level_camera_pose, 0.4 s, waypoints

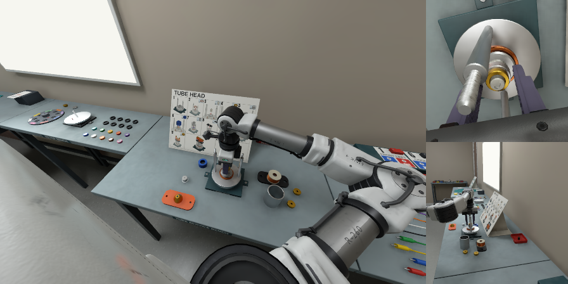R 54 458 352, 1 100 0, 25 -1 97, 38. Base. Camera 545, 0 68 74, 100 0 0
R514614338501600500525499597038 B500500500

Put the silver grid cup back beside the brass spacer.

R510607339501600500525500597038
